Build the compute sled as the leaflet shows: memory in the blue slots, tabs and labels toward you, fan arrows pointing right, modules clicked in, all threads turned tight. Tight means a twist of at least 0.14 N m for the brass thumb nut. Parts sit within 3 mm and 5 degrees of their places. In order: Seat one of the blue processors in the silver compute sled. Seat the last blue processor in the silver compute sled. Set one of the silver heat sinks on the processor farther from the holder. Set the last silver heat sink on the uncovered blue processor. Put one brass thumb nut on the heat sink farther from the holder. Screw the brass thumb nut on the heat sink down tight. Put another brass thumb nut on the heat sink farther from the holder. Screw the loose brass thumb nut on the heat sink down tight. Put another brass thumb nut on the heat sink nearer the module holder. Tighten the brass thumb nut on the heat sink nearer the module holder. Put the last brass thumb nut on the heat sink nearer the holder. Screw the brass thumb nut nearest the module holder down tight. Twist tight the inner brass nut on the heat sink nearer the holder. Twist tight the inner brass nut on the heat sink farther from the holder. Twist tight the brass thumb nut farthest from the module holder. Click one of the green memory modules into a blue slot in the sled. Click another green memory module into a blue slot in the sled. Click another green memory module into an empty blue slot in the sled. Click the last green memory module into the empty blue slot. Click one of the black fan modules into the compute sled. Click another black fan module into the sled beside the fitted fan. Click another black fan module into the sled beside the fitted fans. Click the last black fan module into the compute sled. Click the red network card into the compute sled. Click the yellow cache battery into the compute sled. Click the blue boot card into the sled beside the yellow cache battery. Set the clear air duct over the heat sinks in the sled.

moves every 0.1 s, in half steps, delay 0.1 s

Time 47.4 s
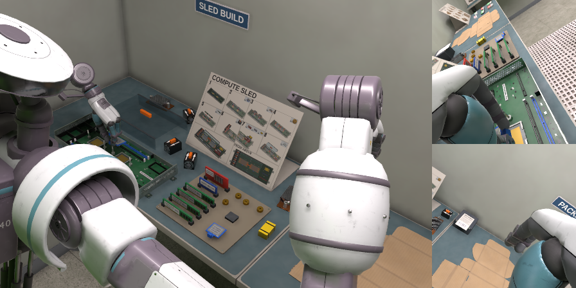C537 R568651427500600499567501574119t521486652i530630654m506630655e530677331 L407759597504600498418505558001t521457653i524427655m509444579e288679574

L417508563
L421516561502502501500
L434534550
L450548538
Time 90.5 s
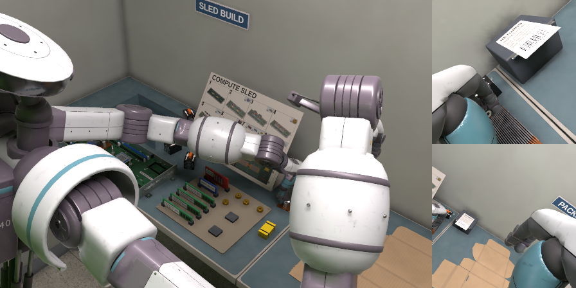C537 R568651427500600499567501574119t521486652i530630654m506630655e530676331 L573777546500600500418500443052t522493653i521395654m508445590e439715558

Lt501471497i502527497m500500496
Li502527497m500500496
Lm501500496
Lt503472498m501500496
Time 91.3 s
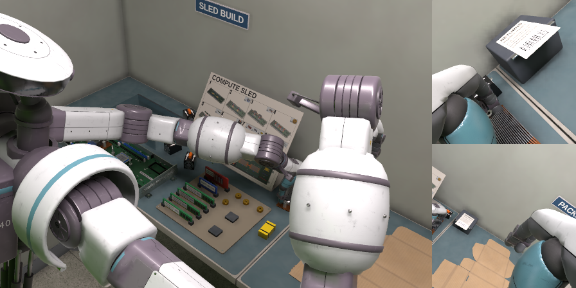C537 R568651427500600499567501574119t521486652i530630654m506630655e530676331 L573777546500600500418500443050t521491653i521396655m509445581e438715558

L500462500m500499498
L498466499e501482510
L501476498e502486508
L500488500e502492504
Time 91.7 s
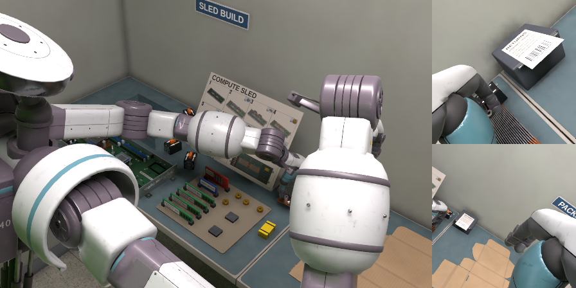C537 R568651427500600499567501574119t521486652i530630654m506630655e530676331 L573770546500600500418500443051t521491653i521396655m509444578e438712559

hold
L500496500
hold
hold
hold
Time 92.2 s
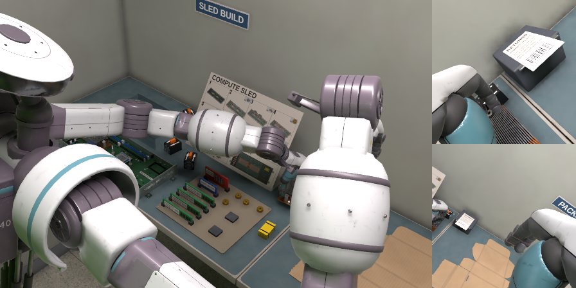C537 R568651427500600499567501574119t521486652i530630654m506630655e530676331 L573770546500600500418500443051t521491653i521396655m509444578e439711560

L495486497500498500500
L487474490500494500500
L467470477500486500500
L446474462500476500500
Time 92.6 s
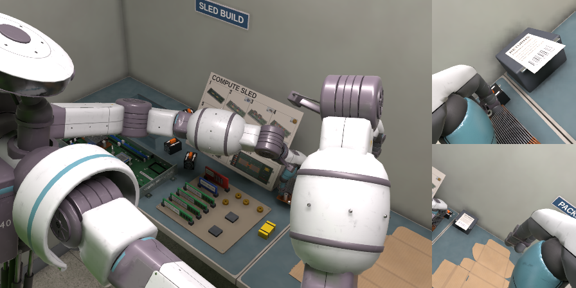C537 R568651427499600499567501574119t521486652i530630654m506630655e530676331 L571766545500600500420500440051t521491653i521395655m509444578e438711561

L430484450500470500500e479518509
L424490444500466500500e482520503
L422496443499464502500e486526496
L421498445499464502500e489530491
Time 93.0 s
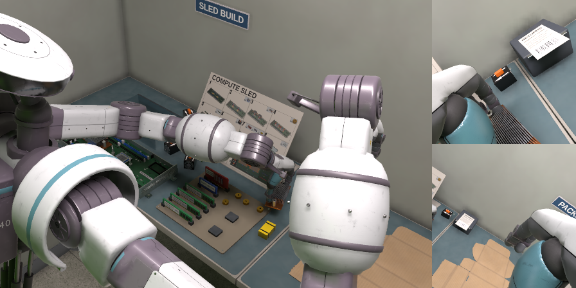C537 R568651427499600499567501574119t521486652i530630654m506630655e530676331 L556763534501600500436501423051t521491653i521396655m509444578e433715563

L418498450501464503500e487532490
L413496459501464503500e484530491
L406498471498464503500e477532496
L400496486498466503500e472514512
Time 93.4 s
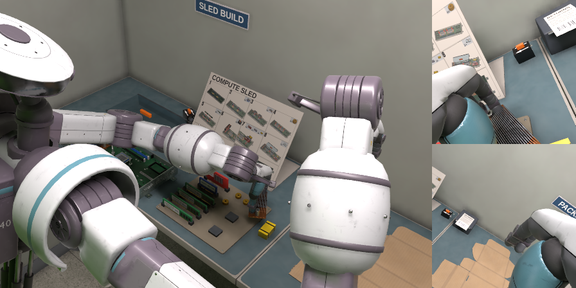C537 R568651427499600499567501574119t521486652i530630654m506630655e530676331 L538763524502600500458501409051t521491653i521396655m509444578e429722561

L399496504501468503500e469480538
L399492518501470503500e473436563
L402492533500474504500e470412573
L404494542500476504500e463410571
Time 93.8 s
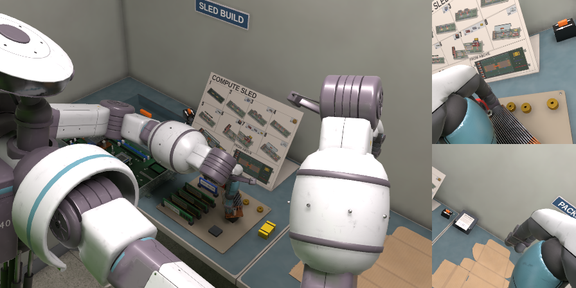C537 R568651427499600499567501574119t521486652i530630654m506630655e530676331 L516762525502600500480501402051t521491653i521396655m509444578e422719569

L409492549498478503500e456410567
L412494556498480503500e450408563
L416490562498482503500e447400560
L416490562498484503500e446394554
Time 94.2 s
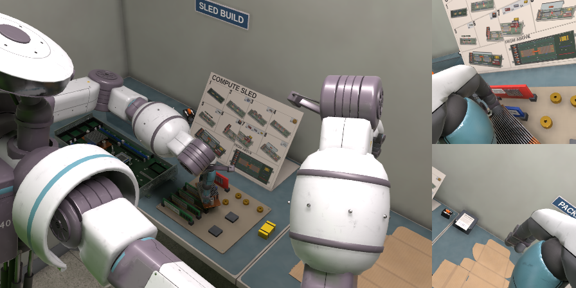C537 R568651427500600499567501574119t521486652i530630654m506630655e530676331 L495761538502600500497500400051t521491653i521396655m509444578e409695587

L415492564500484504500e443394546
L416490565501484503500e437412537
L417490563499484502500e421448533
L416494562498484503500e410478529
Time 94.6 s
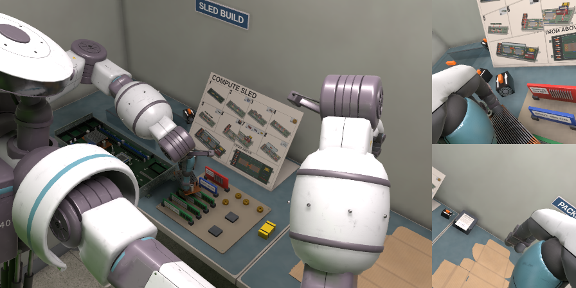C537 R568651427499600499567501574119t521486652i530630654m506630655e530676331 L479760549501600501507500400051t521491653i521396655m509444578e399679594

L417492563499484502500e404486523
L417490563499484502500e401486519
L417492560499484502500e401486515
L417492560502484501500e402486510
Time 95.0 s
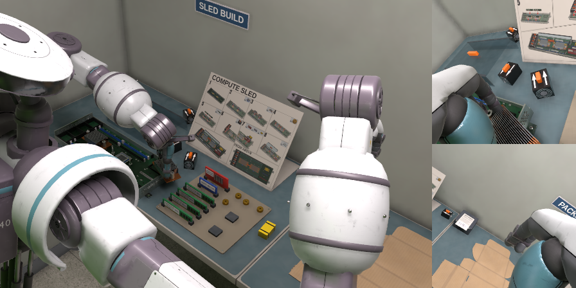C537 R568651427499600499567501574119t521486652i530630654m506630655e530676331 L461759563501600499518499402051t521491653i521396655m509444578e378676599

L418490561502484501500e402486506
L418492561501484503500e401486500
L418494561499484502500e399488495
L418492561500486500500e398486489
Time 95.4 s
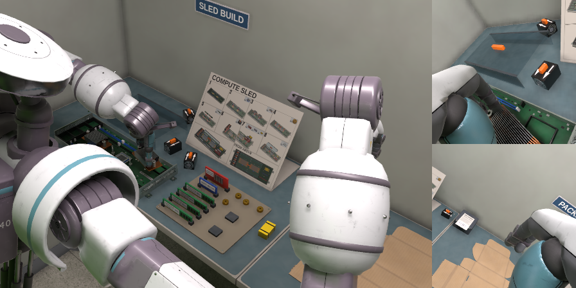C537 R568651427500600499567501574119t521486652i530630654m506630655e530676331 L440757578501600500532499405051t521491653i521396655m509444578e350672600

L418496559502486501500e401490487
L420494558502484501500e406488483
L428506553500486500500e419494481
L439518546500488500500e434500483
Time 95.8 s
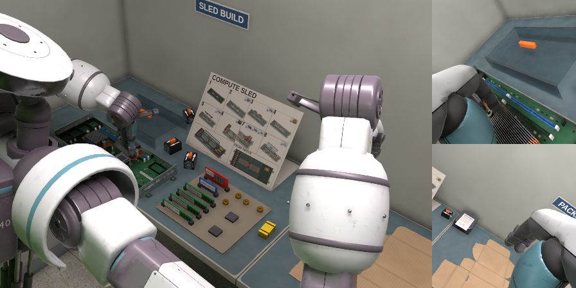C537 R568651427500600499567501574119t521486652i530630654m506630655e530676331 L423757591501600500542499409051t521491653i521396655m509444578e330670596

L460526530502492501500e463508488
L482524515e487508495
L495516504e498504499
hold
